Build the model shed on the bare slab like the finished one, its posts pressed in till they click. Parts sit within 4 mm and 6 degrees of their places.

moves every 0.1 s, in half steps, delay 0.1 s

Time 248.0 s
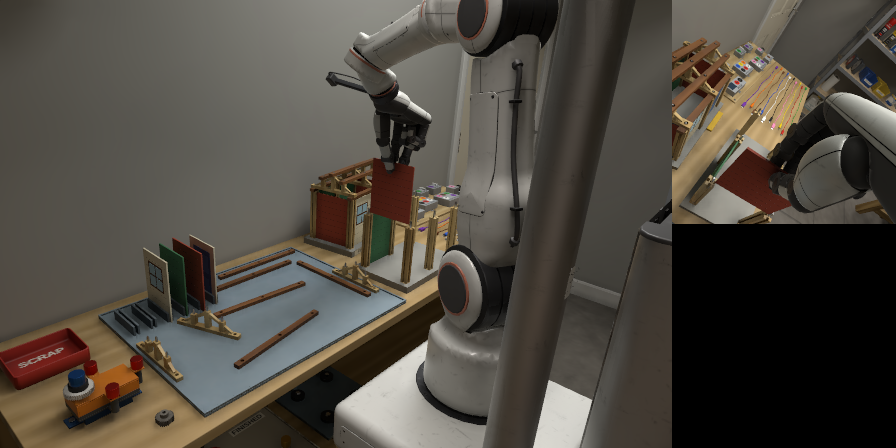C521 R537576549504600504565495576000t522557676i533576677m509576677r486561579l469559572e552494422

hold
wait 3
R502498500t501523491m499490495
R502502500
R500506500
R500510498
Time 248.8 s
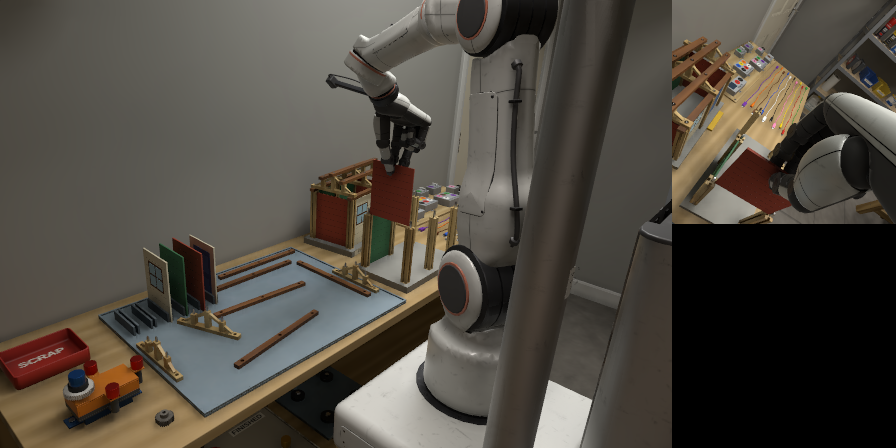C521 R537577549504600504565495576000t521557676i533576677m508576677r486561579l469559572e552494422

R502510498
hold
hold
hold
R500500500
R500506500
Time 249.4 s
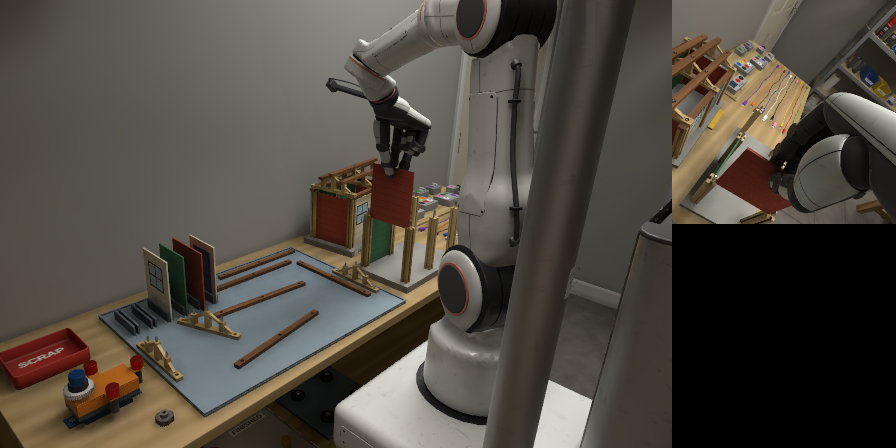C521 R537579549504600504565495576000t521557676i533576677m508576677r486561579l469559572e552494423

R500518498
R500530498
R500550498
R502568498
R502584498
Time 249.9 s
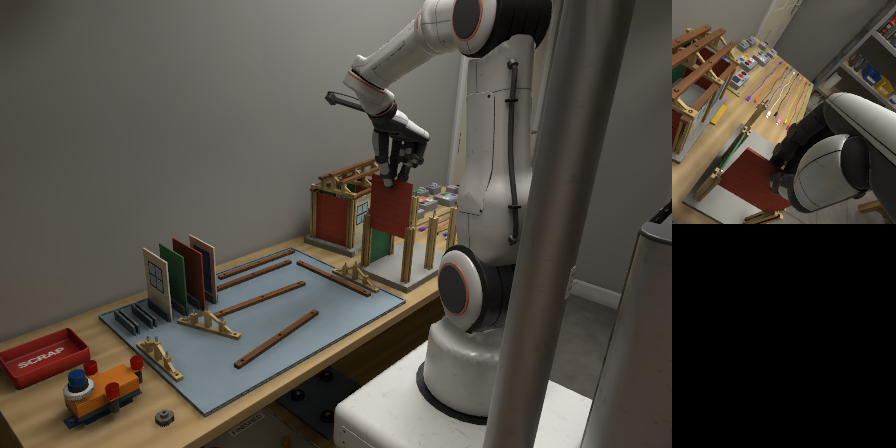C521 R537590549504600504565495576000t521557676i533576677m508576677r486561579l469559572e551494426

R500590498
R499586496
R499574496
R502554498
R502534498
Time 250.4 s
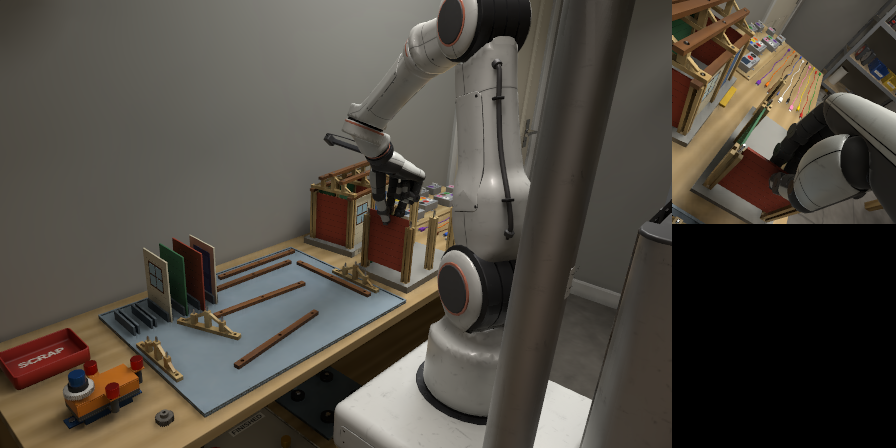C521 R537611549504600504565495576000t521557676i533576677m508576677r486561579l469559572e548496434

R502520498
R500508498
hold
hold
R502498498500498500500
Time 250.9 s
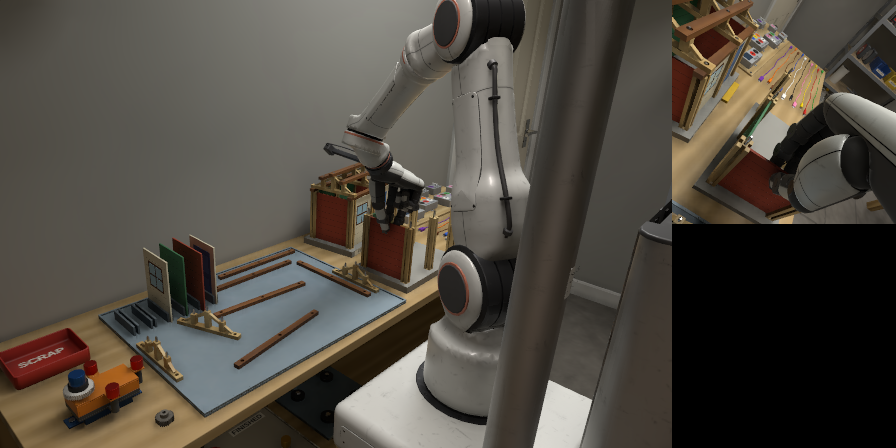C521 R537614549504600504565494576000t521557676i533576677m508576677r486561579l469559572e547497435

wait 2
Rt501517494i498491497m500492497
Rt500506498i499497499m500497499
Rt500499500i500501500m500501500
Rt500499500i500501500
Rt500499500i500502500m500502500
Rt500498500i500502500m500502500
Rt500495500i500506500m500506500r500499502l500499502
Rt500494500m500506500
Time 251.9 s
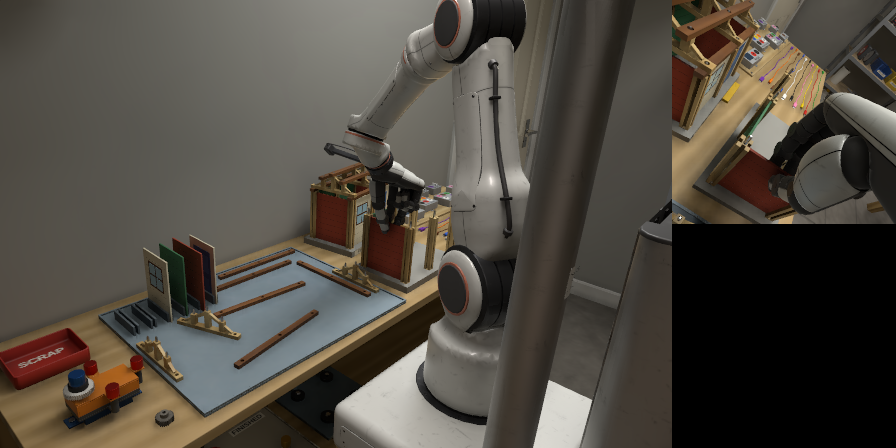C521 R537614549504600504564495576004t521554676i533580678m508579677r486561579l469559572e547497435

Rr500497508l501497507
Rm501502500r500498506l501498505
hold
R500496500r500500503l501500502
R500492500t500499501l501500502
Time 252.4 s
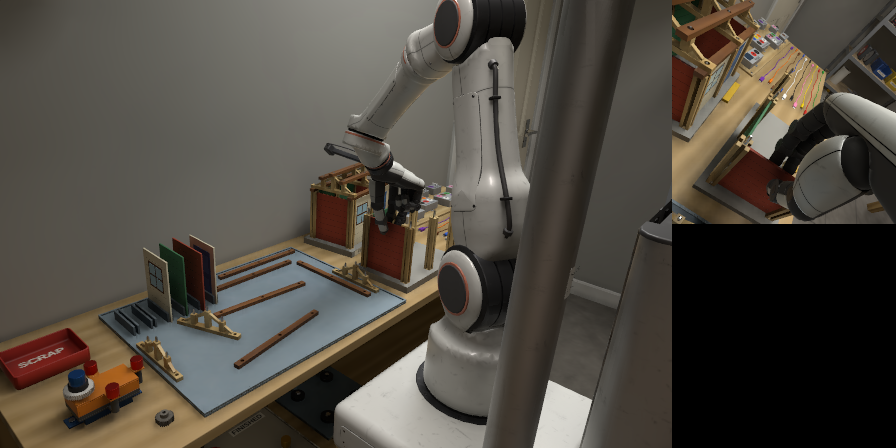C521 R537614549504600504564494576015t521548676i533584678m509585677r486558588l469556579e547497435

R500480498r500500503l500500502
R497466496i500501500r500500503l500500502
R487448494r500500503l500500502
R468436489r500500503l501500503
R438436478500502500500r500499502
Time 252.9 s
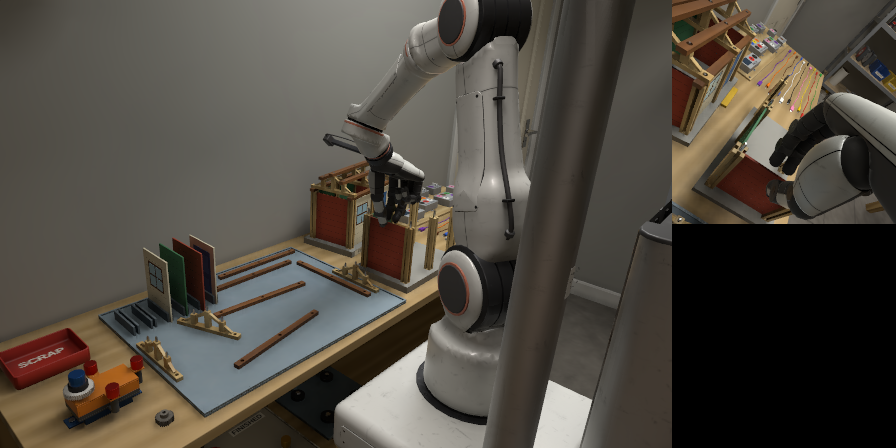C521 R534603548504600504564494576016t521548677i533585678m509585677r486558592l469556583e548495430

R406446469498502500500
R385462464496502501500
R372474460496502503500
R370486458496502503500
R367492457496502503500
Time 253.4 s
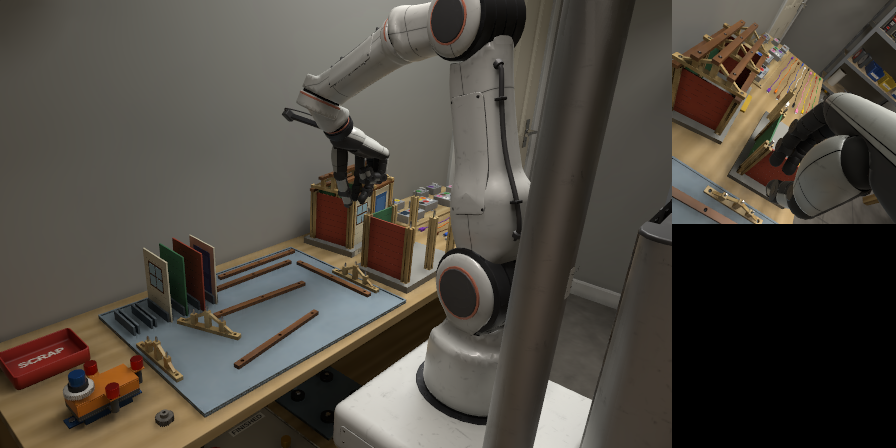C521 R506594540503600504566495575016t521547677i533585678m509585677r486557594l470556584e541496430

R367500457494502503500
R370504458495502505500
R370510458497502505500
R367512457497502505500
R369516456497502505500
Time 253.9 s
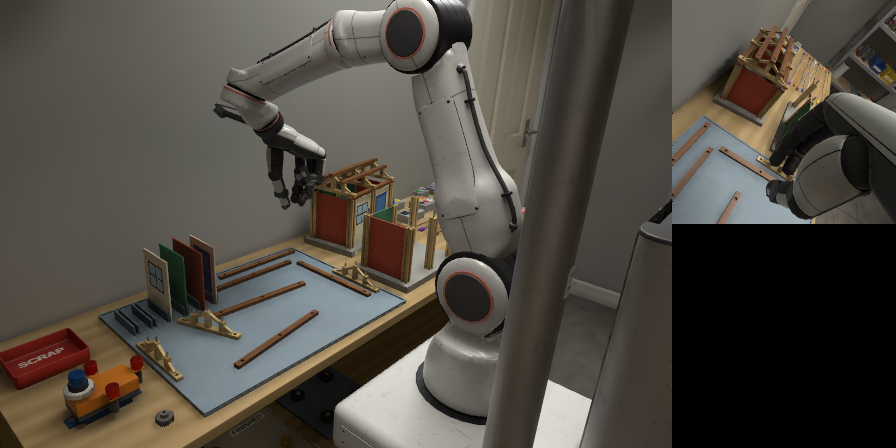C521 R470594529502600501568498573016t521547677i533585678m509585677r486557594l470556584e524503436

R370520458497502505500
R378526461
R387530464496500503500
R405532467
R423534476
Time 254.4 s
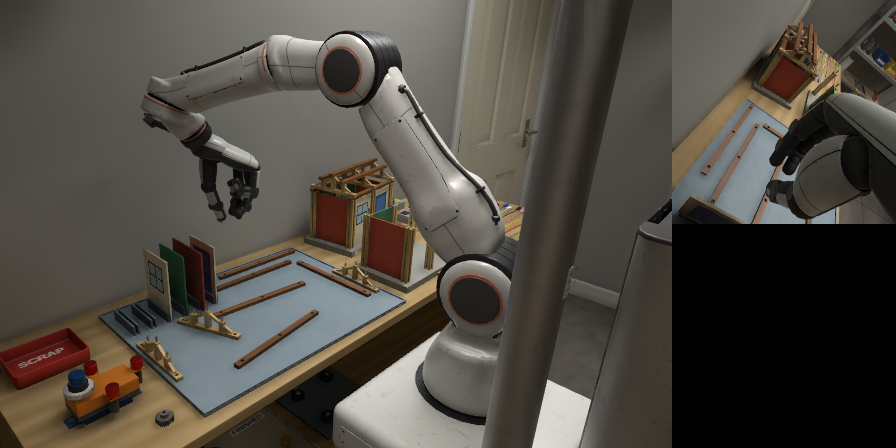C521 R437601519501600499570500572016t521547677i533585678m509585677r486557594l470556584e503517441

R451532486
R476528492
R493518497
R500510500
R502502502500500502500
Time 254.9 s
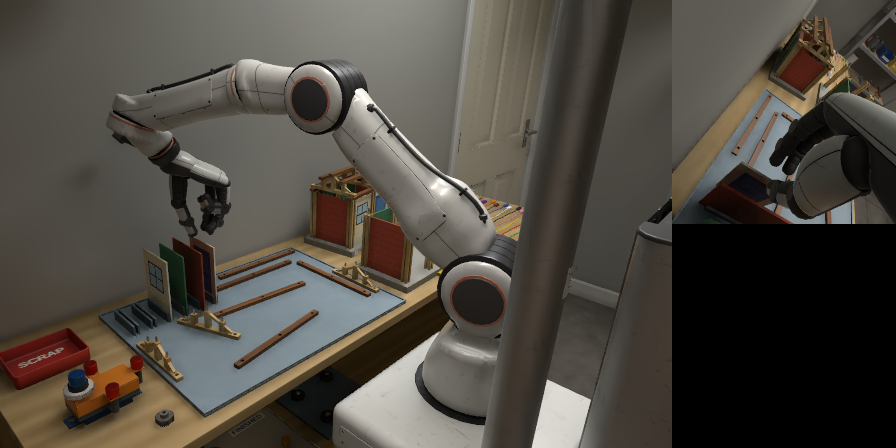C521 R427608516500600499570500572016t521547677i533585678m509585677r486557594l470556584e497523441

hold
hold
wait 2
R504498501
hold
hold
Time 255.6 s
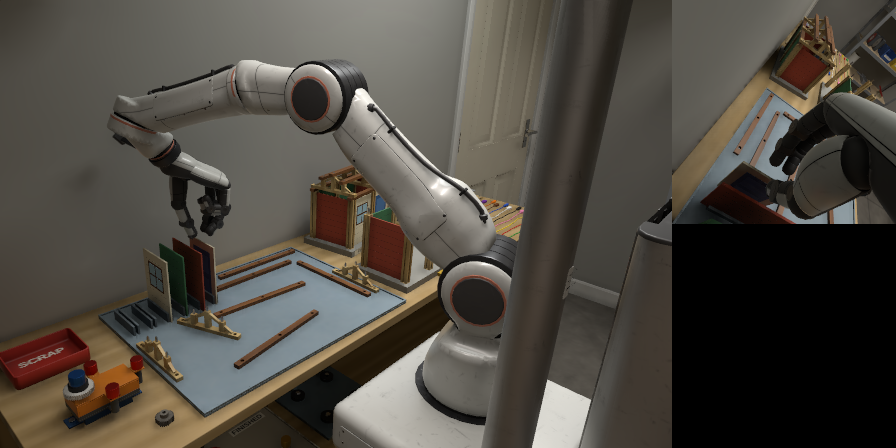C521 R427608517500600499570501572016t521547677i533585678m509585677r486557594l470556584e497523441

R504498499
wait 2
R504506501
R504516501
R504534501
R502544500
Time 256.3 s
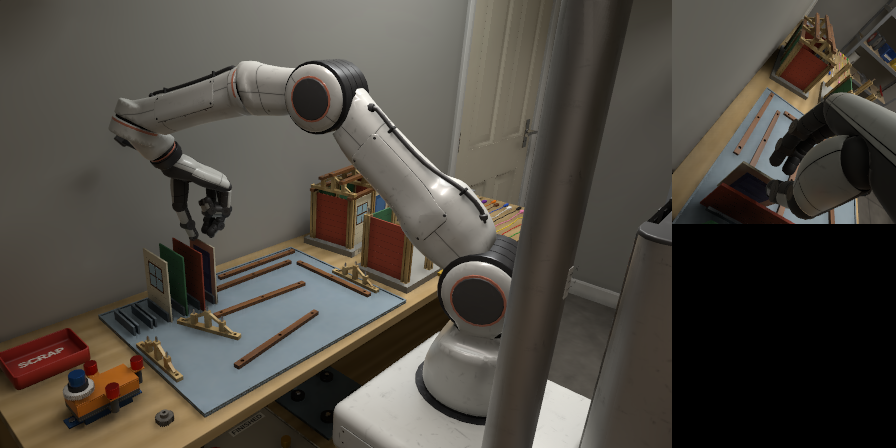C521 R427612517500600499570501572016t521547677i533585678m509585677r486557594l470556584e497523442

R502534500
R502514500
R504504499
hold
hold
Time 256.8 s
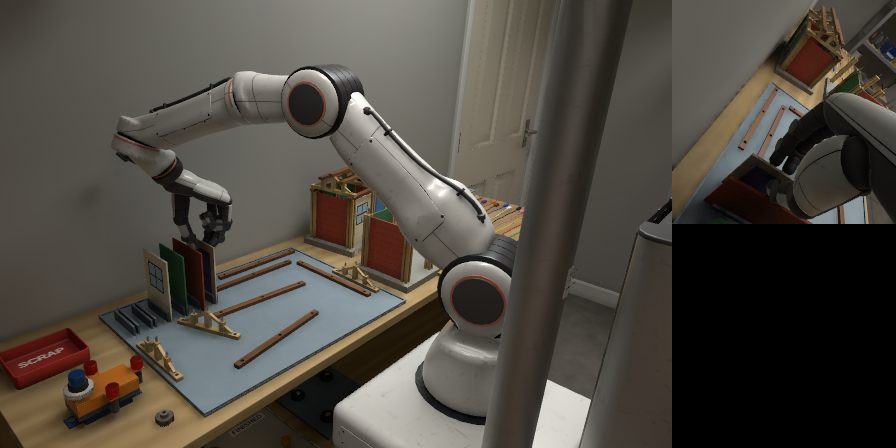C521 R427617517500600499570501572016t521547677i533585678m509585677r486557594l470556584e496525442

hold
Rt500506500i500495500m500496501
hold
Rt500506500i500495500m500495500
Rt500506500i500495500m500494500
Rt500505500i500495500m500494500
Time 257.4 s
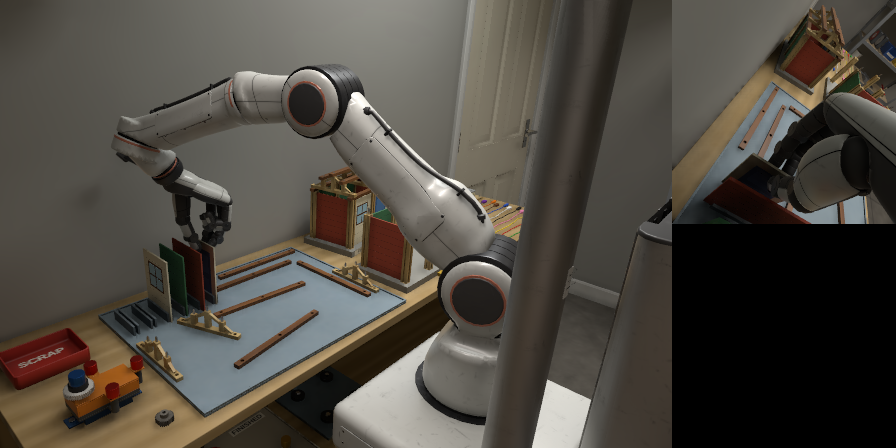C521 R427617517500600499570501572002t521555677i533578678m509578679r486557594l470556584e496525442

Rt500505500i500495500m500494500
Rt501506498i500498499m499497498
Rt502517494i499494497m499493496r500501497l500500497
Rt503527489i497489495m499489493r500500496l501500496
Rt503528488i497487495m499487493r500500496
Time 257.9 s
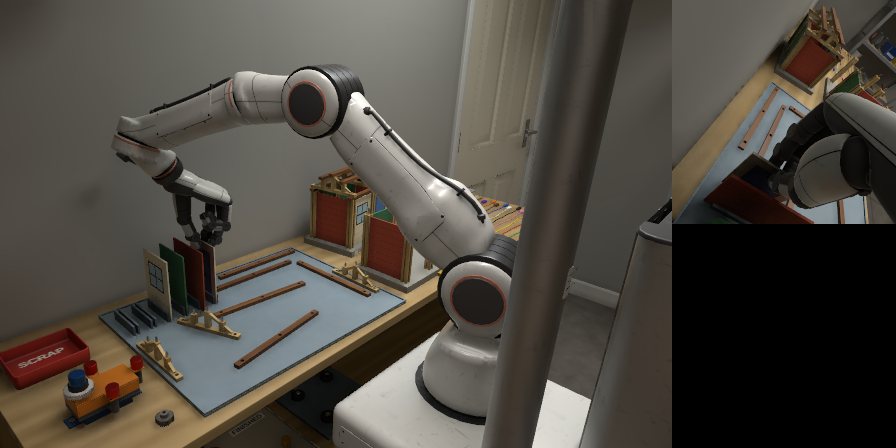C521 R427617517500600499570501572000t521557677i534577678m509577678r486557591l470556582e496525442

Ri497486495m499486493r500500496l501501496
Rt503527489r500500496
Ri497487495r500501496l501501497
R502496500r499501496l500501497
R502494500
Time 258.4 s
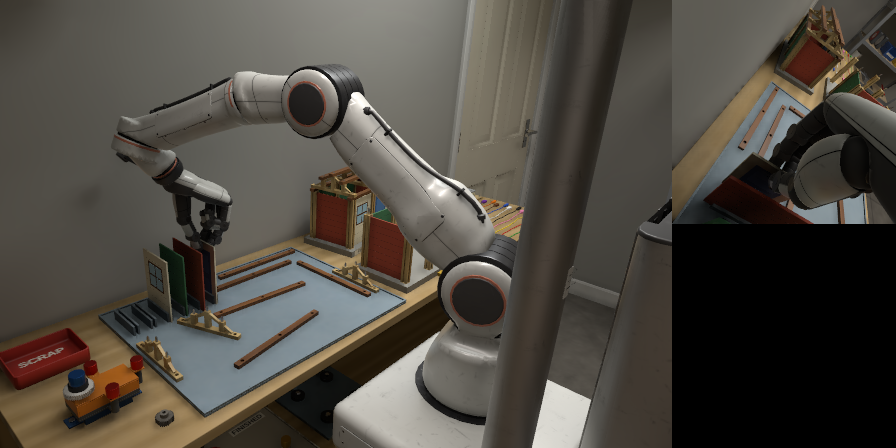C521 R427617517500600499570501572000t521557677i534576678m510576678r486558584l470558576e496525442

R504486499r499501496l500501497
R504474499
R506454501500500500500r500501497l500501497
R511432504r500502498
R530418511500494500500
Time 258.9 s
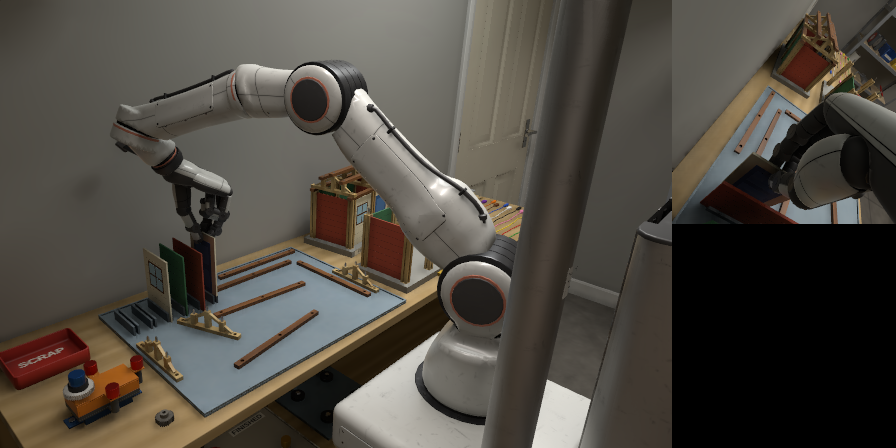C521 R429606517500600499569500572000t521557677i534576678m510576678r486559580l469559572e498522441

R558416521500486500500
R586422531500478500500
R603432538502470500500
R614440540502464500500
R622444541502460500500
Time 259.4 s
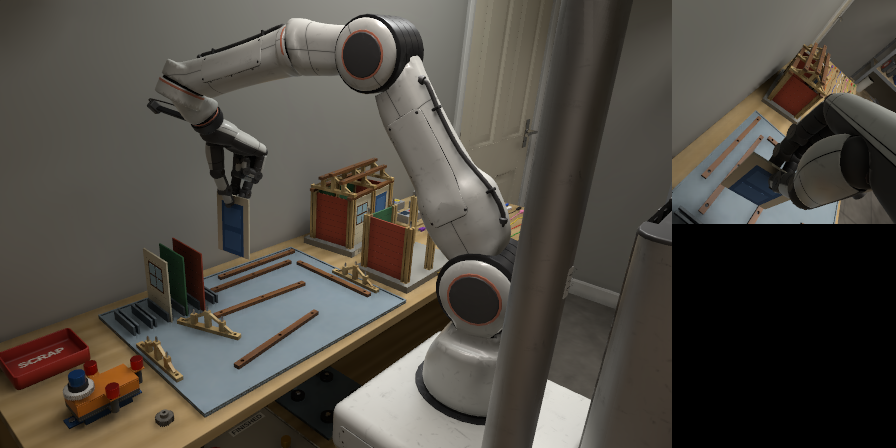C521 R451588526500600500551500586000t521557677i534576678m510576678r486560580l469559572e522503435

R622452543502458500500
R622458543502456500500
R616464540502456500500
R610468539504458499500
R601470536504462499500
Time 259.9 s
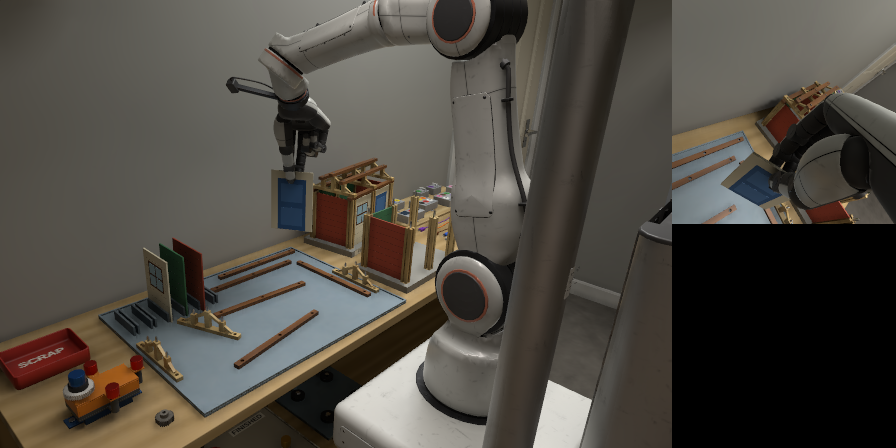C521 R483578537499600501511499599000t521557677i534576678m510576678r486560580l469559572e547494422

R590476532504464499500
R582480529502468500500
R573482527502472500500
R565484524502476500500
R560486521502476500500
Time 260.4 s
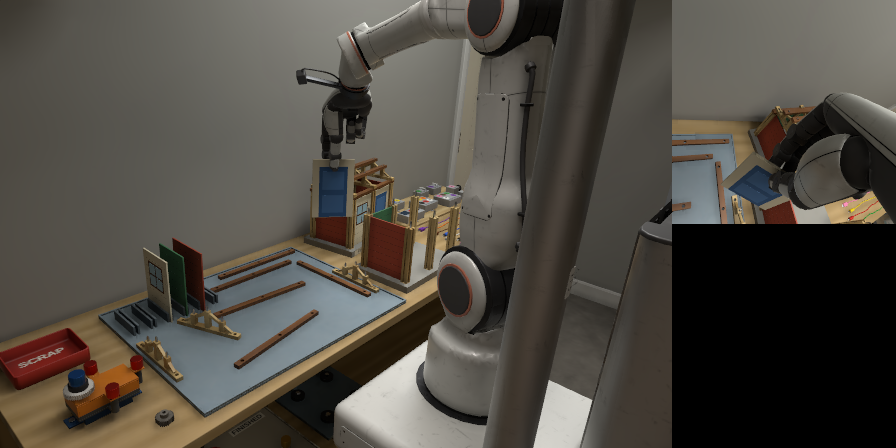C521 R505572544499600502481498598000t521557677i534576678m510576678r486560580l469559572e554493416

R558488519502478500500
R558488521502478500500
R560490521502478500500
R562490522502478500500
R564488522500478500500
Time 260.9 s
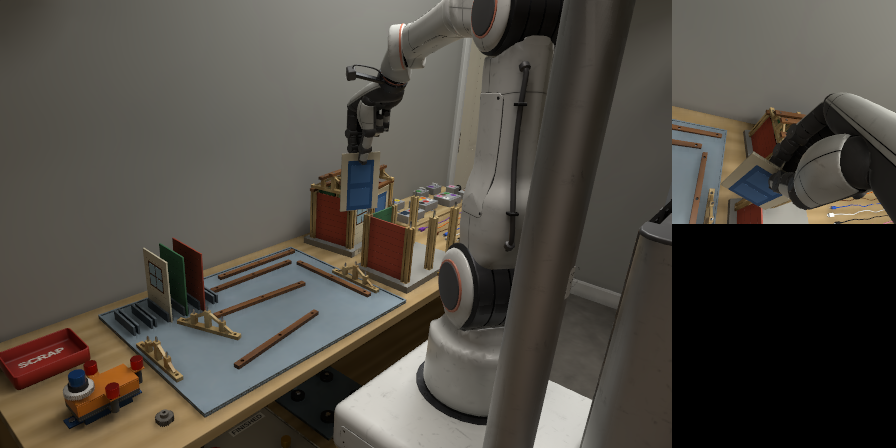C521 R522569550498600503459496591000t521557677i534576678m510576678r486560580l469559572e555493418

R571488525500476500500
R579490528502472500500
R588490530502470500500
R597488535500470500500
R603490538500472500500
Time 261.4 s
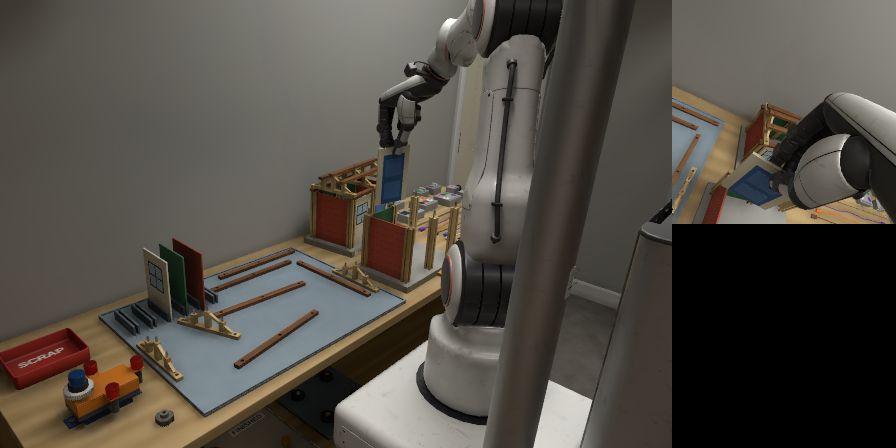C521 R546566559496600504436495577000t521557677i534576678m510576678r486560580l469559572e559495430

R610492541500474500500
R610496539500478500500
R601502534500484498500
R590510530
R567516524
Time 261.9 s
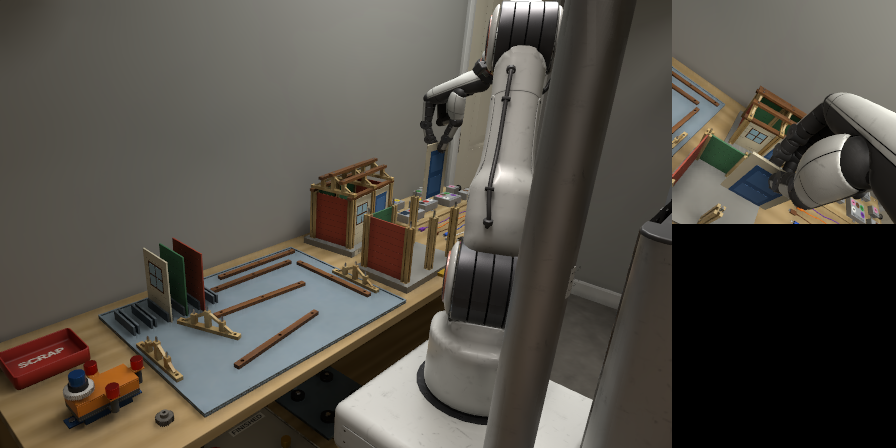C521 R574567568496600503425495566000t521557677i534576678m510576678r486560580l469559572e569502449

R539518514
R517516503
R504510499
hold
hold
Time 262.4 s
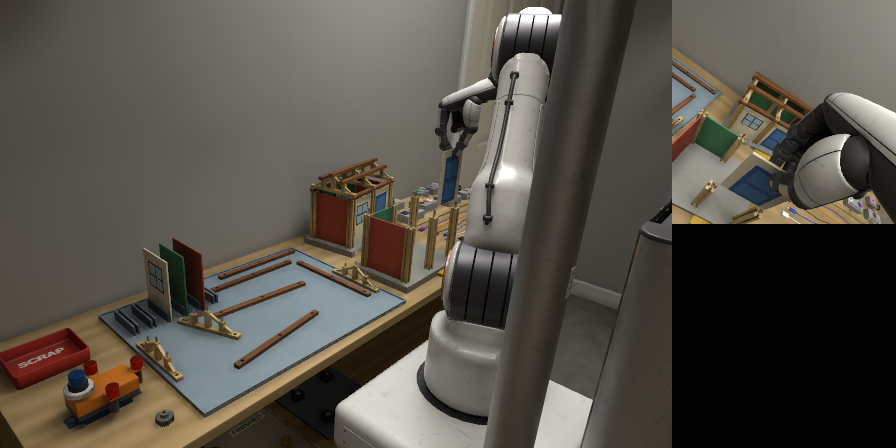C521 R577570569496600503426495567000t521557677i534576678m510576678r486560580l469559572e572505452

hold
hold
hold
R495498495
hold
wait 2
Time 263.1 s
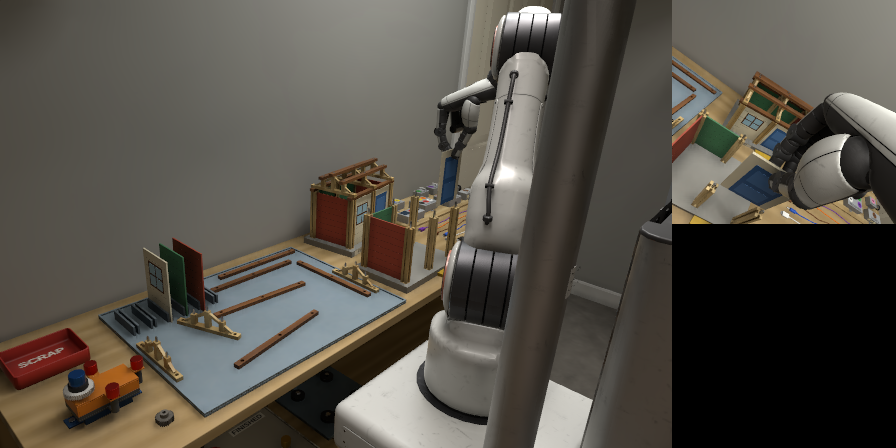C521 R577570569496600503426495567000t521557677i534576678m510576678r486560580l469559572e571504452

hold
R498504498498498500500
R498512498
R500516498
R499516496
R499516496
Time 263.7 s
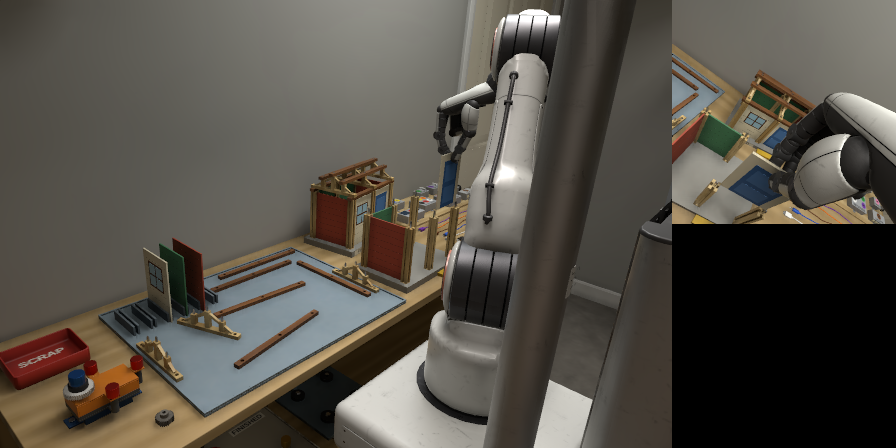C521 R577574569496600502425496566000t521557677i534576678m510576678r486560580l469559572e572505453

R499512496
R500508498
R500504498
hold
R497498496
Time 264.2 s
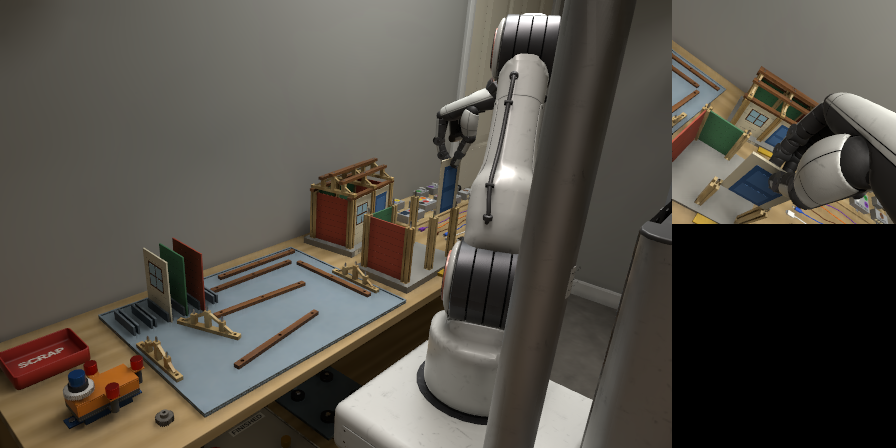C521 R577576569496600502425496566000t521557677i534576678m510576678r486560580l469559572e572505453

hold
hold
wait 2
R499500496
R499504496
R497508496
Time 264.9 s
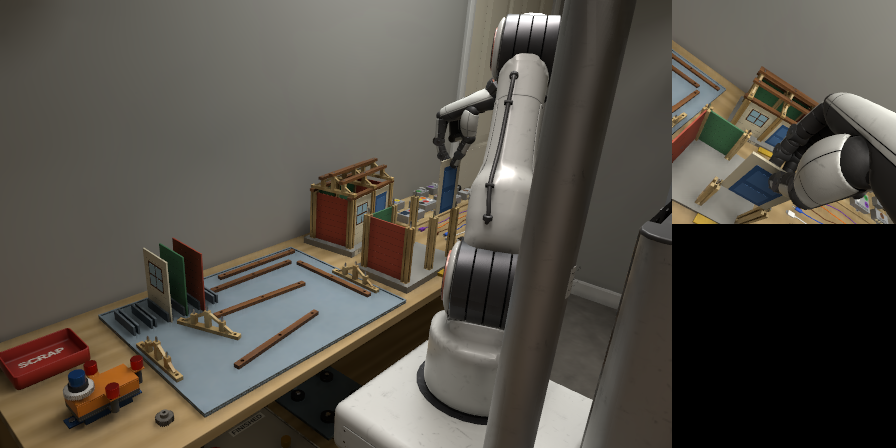C521 R577577569496600502425496566000t521557677i534576678m510576678r486560580l469559572e572505453

R497508496
R499506496
hold
hold
hold
R498500498
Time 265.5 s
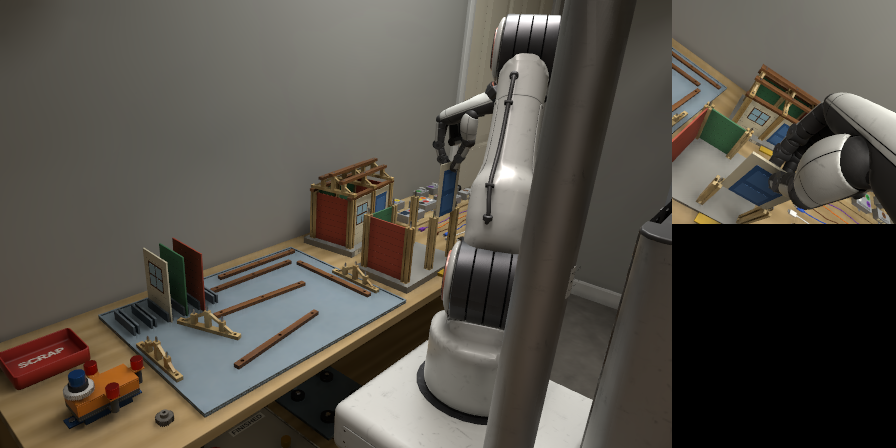C521 R577579569496600502425496566000t521557677i534576678m510576678r486560580l469559572e572505453

R498504498
R498516498
R500530498
R500550498t504527489i497486494r500501499
R500566498
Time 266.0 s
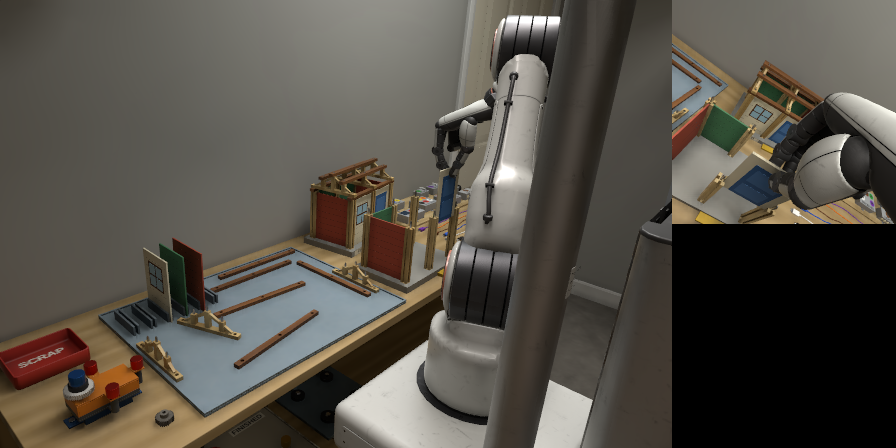C521 R577585569496600502425496566000t521557677i534576678m510576678r486560580l469559572e572506454

R499584496500500500500
R497590496
R498584498500500502500
R500572498
R500552498500500500500
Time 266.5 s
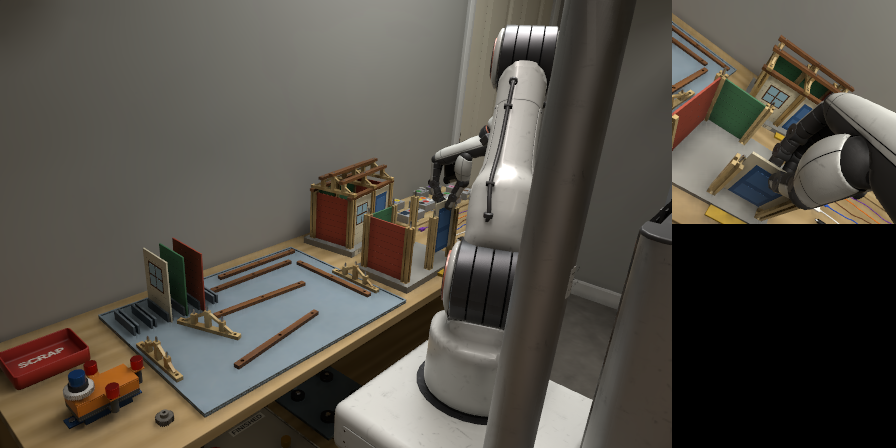C521 R577608569495600501425495566000t522557677i534576678m510576678r486561579l469559572e574509459

R499536496
R499520496
R500506498
hold
hold
Rt503521492i497490496m498490495
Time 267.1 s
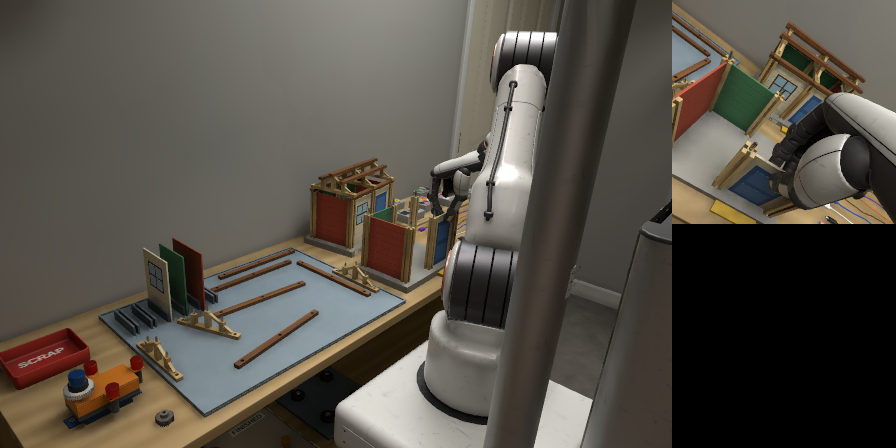C521 R577614569495600501425496566000t522557677i534576678m510576678r486561579l469559572e575511461

Rt501507498i499497499m499497499
Rt500499500i500501500m500501500
Rt500499500m501501500
Rt500499500i500502500m501502500
Rt500498500i500502500m500502500
